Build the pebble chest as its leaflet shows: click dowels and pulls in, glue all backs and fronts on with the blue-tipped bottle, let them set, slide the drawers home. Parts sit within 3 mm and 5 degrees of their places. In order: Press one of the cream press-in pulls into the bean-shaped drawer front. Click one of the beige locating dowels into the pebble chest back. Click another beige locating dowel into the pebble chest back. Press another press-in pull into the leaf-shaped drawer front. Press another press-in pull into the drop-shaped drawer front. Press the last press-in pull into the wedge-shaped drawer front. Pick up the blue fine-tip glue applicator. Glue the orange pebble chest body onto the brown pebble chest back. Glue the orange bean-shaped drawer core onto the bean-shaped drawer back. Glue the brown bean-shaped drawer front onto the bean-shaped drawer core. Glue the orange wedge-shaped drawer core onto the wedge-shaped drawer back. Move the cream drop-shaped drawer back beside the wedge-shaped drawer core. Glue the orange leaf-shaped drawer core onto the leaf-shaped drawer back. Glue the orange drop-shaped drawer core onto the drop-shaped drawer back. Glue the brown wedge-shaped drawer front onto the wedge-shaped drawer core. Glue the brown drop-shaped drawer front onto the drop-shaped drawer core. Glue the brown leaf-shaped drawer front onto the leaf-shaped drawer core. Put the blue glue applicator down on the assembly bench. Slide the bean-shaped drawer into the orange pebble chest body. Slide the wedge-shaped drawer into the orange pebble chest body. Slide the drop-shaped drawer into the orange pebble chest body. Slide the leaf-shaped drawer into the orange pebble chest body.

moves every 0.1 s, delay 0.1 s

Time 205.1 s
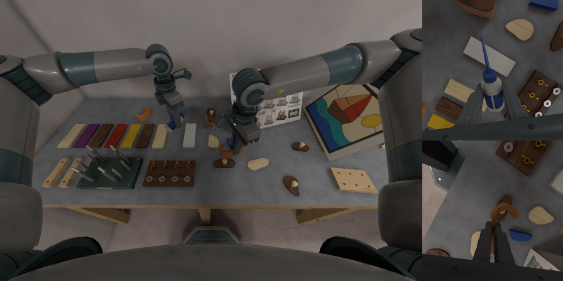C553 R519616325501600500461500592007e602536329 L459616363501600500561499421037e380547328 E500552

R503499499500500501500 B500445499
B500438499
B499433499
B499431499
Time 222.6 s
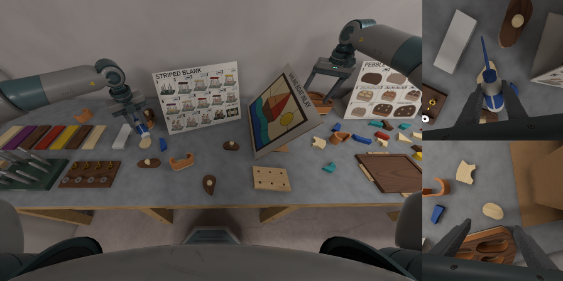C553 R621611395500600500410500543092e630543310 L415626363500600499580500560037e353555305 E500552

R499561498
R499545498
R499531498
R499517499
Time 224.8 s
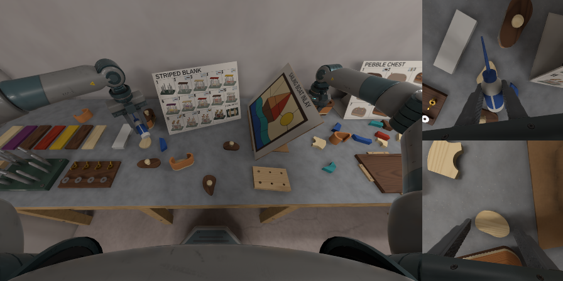C553 R621645395500600499409500542092e629560311 L415626363500600499580500560037e353555305 E500552

hold
hold
R500500499
R500499499500500500460
R500499499500500500460
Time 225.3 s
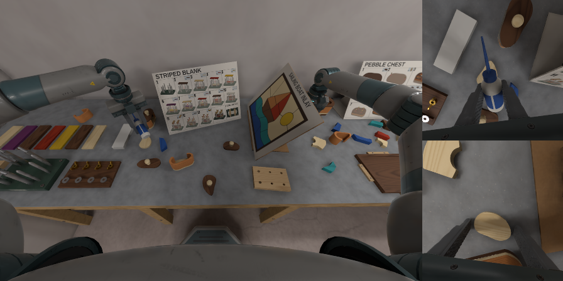C553 R621647395500600500409500542092e628562311 L415626363500600499580500560037e353555305 E500552

R499499499500500500460
hold
hold
hold
R500499499501500500490
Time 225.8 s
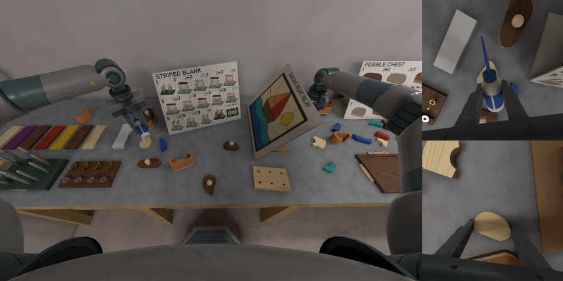C553 R621647395500600500409500542078e628562312 L415626363500600499580500560037e353555305 E500552

R500499499501500500490
R500499499500500500490
hold
hold
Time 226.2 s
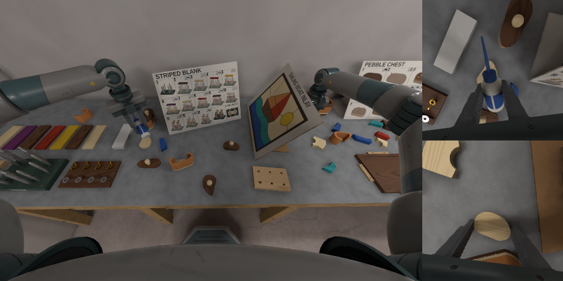C553 R621647395500600500409500542078e629562311 L415626363500600499580500560037e353555305 E500552

hold
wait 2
R500487498 L491499498
R500473498 L481499499
R500452499 L466499499
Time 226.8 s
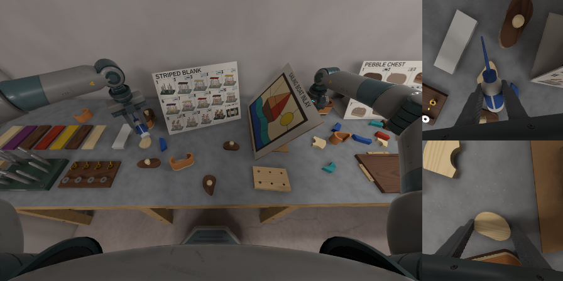C553 R621646395500600500409500542078e628562312 L414626363500600499580500560037e353555305 E500552

R499437498 L456498498
R499424499e500463500 L454498498501500500500e483497479
R499417499 L457499498
R499414499 L467499499
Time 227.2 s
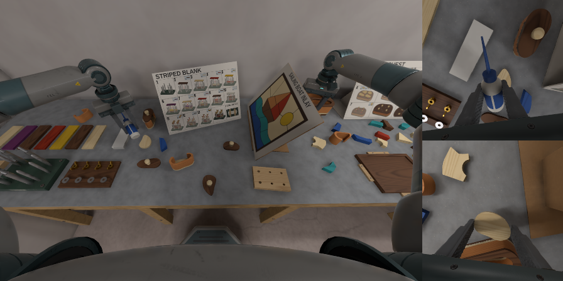C553 R621627395500600500409500542078e630554310 L402626363500600500580500560037e348555298 E500552

R500413498 L477499499
R500413498 L487499500
R499413498
R491415496500499499500
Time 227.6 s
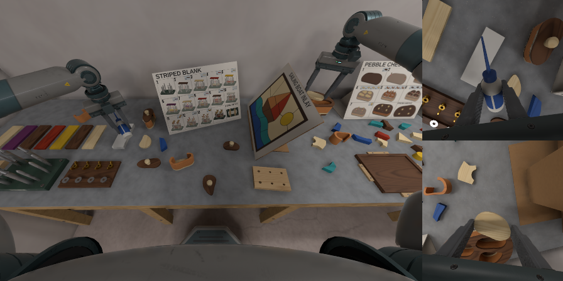C553 R621599395500600500409500541078e629541310 L394626364500600500580500560037e345555294 E500552

R480420493500498499500
R460434488500497499500
R443450484500496500500
R428469480500494500500e489482504
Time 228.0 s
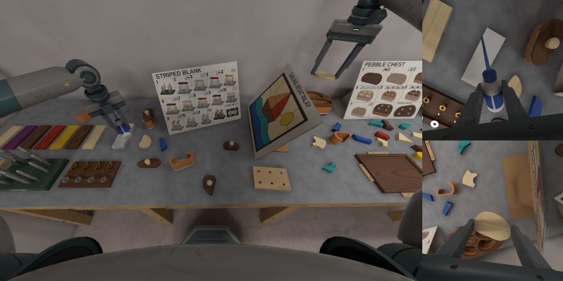C553 R611574393500600501408500539078e625528311 L394626364500600500580500560037e345555294 E500552

R421483478499493500500e488487505
R418492477499493501500
R416497477499494501500
R416499477499494501500
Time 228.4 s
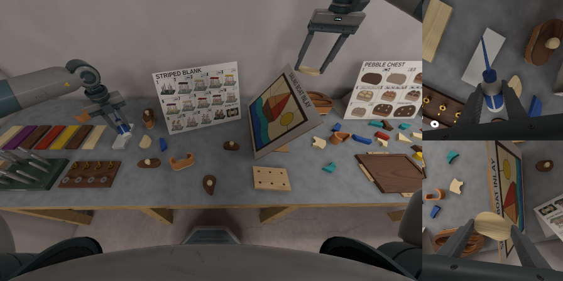C553 R589570388501600501406501533078e623524312 L394626364500600500580500560037e345555294 E500552

R416500477499493501500
R416500477499493501500e470493519
R416500476500493501500e466492520
R416500476500494501500e461492522
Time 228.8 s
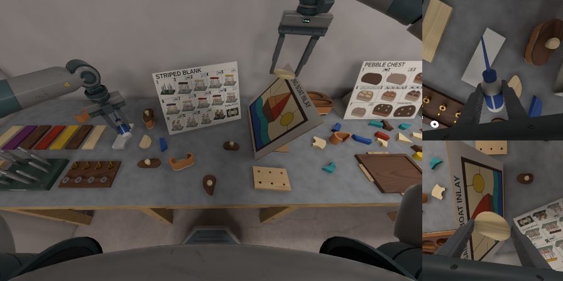C553 R562570382501600500404501526078e616523317 L394626364500600500580500560037e345555294 E500552

R416500476500493501500e457492522
R416500477499493501500e452492523
R416500477499493501500
R417503477500494501500
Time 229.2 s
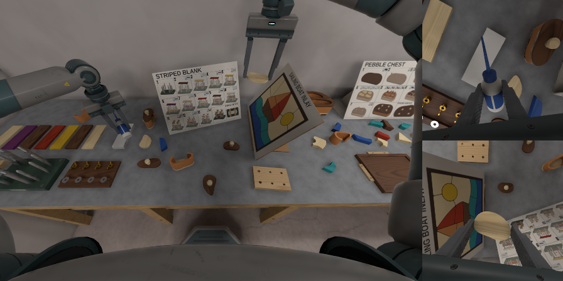C553 R536569375501600500402501519078e604519323 L394626364500600500580500560037e345555294 E500552

R419509477500494501500
R423522479500494501500
R429535480500494501500e449514520
R436549482500494501500e454522519
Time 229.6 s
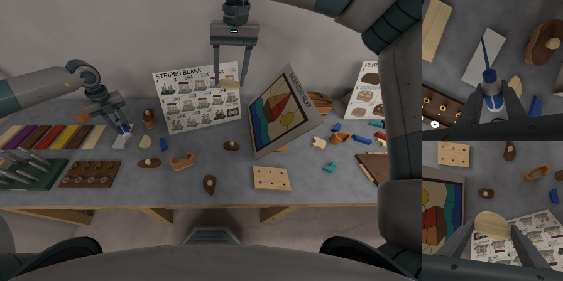C553 R510573369501600500401501513078e587518330 L394626364500600500580500560037e345555294 E500552

R444559483500495501500e457528518 L501498499
R450566485500496501500e461536517
R455570486500496501500e463539515
R457572487e464541513
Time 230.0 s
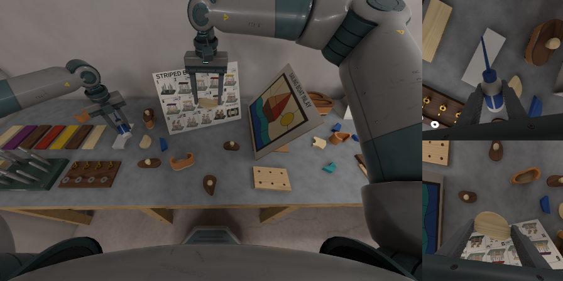C553 R492592364501600499400501507078e573525336 L394626364500600500580500560037e345555294 E500552

R458573487501497501500
R458573488501497501500
R458572488501496501500
R461568488500496501500
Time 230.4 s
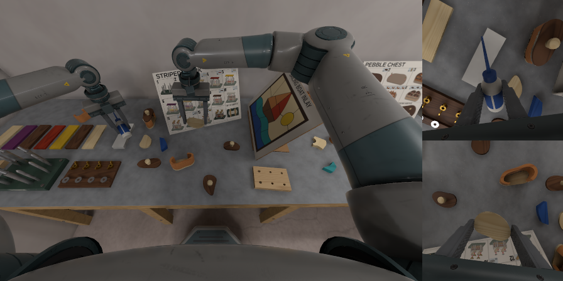C553 R478615361501600499400501504078e561538340 L394626364500600500580500560037e345555294 E500552

R465563489
R474555492
R484547495501499501500
R493538497
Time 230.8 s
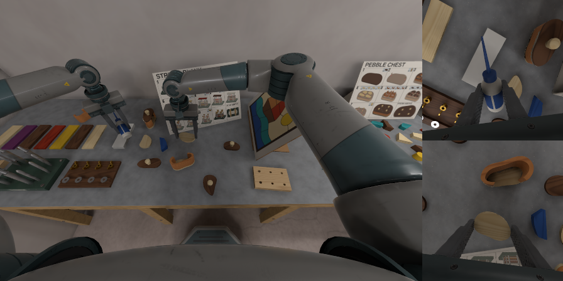C553 R467637358501600499400501501078e548554341 L395626364500600500580500560037e346555294 E500552

R498530498
R500522498
R501515499
hold
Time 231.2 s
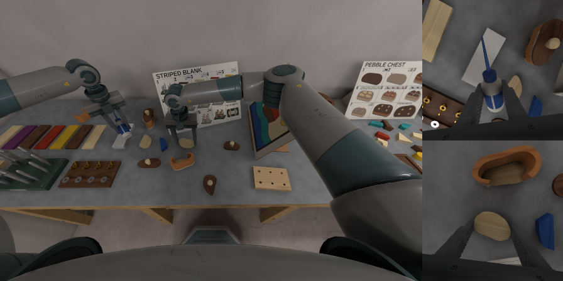C553 R465646358500600500400500500078e547559341 L394626364500600500580500560037e345555294 E500552

hold
R501500499
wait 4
R502500500
hold
hold
R502500499500500500510
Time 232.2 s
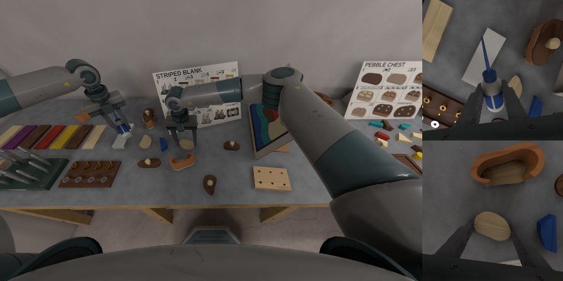C553 R466647358500600500400500500078e547560341 L394626364500600500580500560037e346555294 E500552

R502500499
hold
hold
R501496499
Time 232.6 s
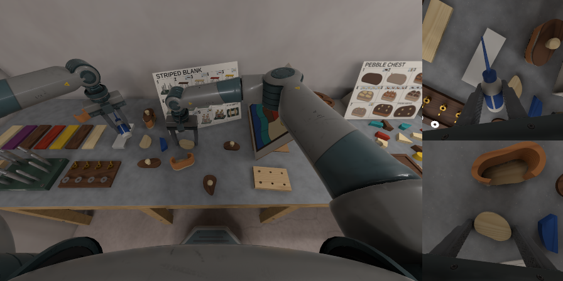C553 R466647358500600499400500500088e547560341 L394626364500600500580500560037e346555294 E500552

R501486499
R502473499501501500500
R511455500501507500500
R522441500500515500500
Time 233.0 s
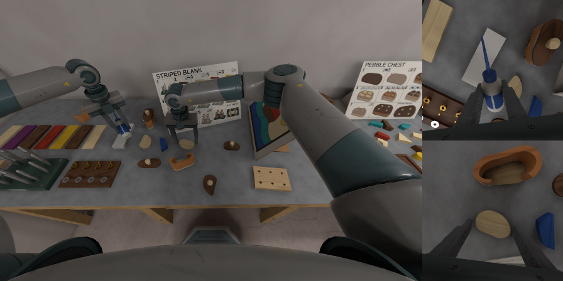C553 R466643358500600500400500501088e548558341 L394626364500600500580500560037e346555294 E500552

R534431501500524500500e534455500
R543427501500529500500e542451497
R547425501500532500500
R548425500499533500460
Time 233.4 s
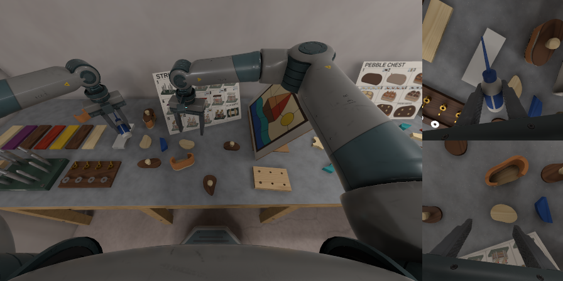C553 R476622359500600501403500525088e557545341 L394626364500600500580500560037e345554294 E500552

R548424500499534500460
R548425501499534500460
R549425501499534500478
R549425501499534500500e538455480
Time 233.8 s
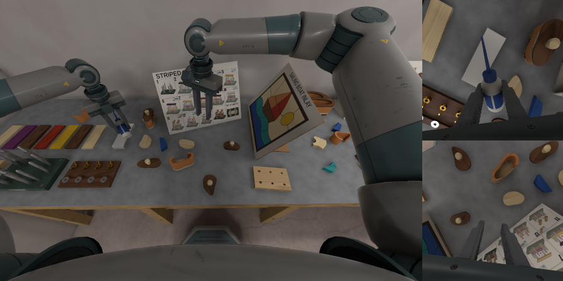C553 R491598359500600501419499559026e572530337 L394626364500600500580500560037e345554294 E500552

R550425501499534500500
R551427501499535499500
R557435501499539499500
R563445501500544499500
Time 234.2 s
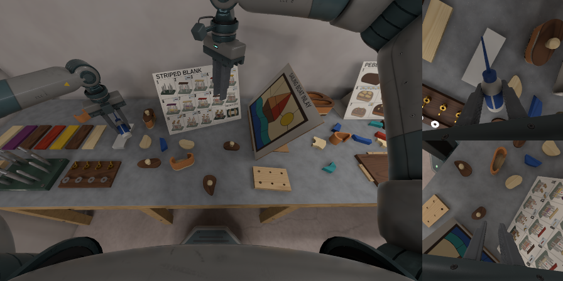C553 R506576360500600500447500585026e585516330 L394626364500600500580500560037e345555294 E500552

R569459502500548500500e547477469
R572471502500550500500e549483468
R574482502500551500500
R574489502500551499500
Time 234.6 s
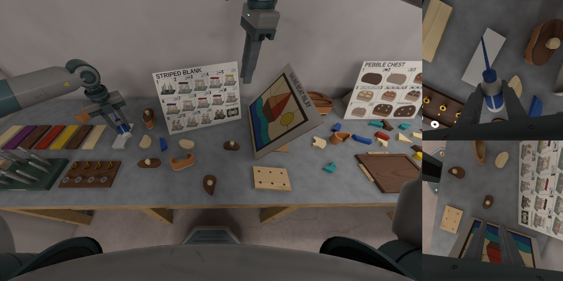C553 R527562361499600500496500600026e600507320 L394626364500600500580500560037e345555294 E500552

R574494502500551499500
R573497502500551499500
R573498502500551500500e541503469
R574499502500552500500e538503469
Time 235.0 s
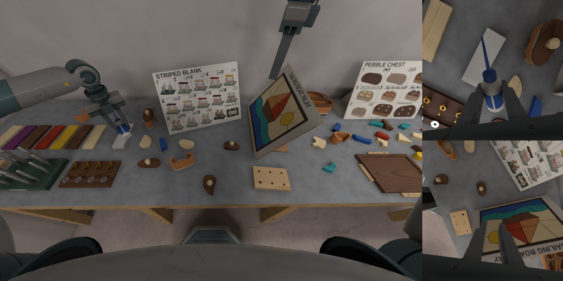C553 R550561362500600500550500587026e615506310 L394626364500600500580500560037e345555294 E500552

R574499502500552500500e535504470
R574500502500552500500e532505471
R574500502500551499500
R573500503500551499500
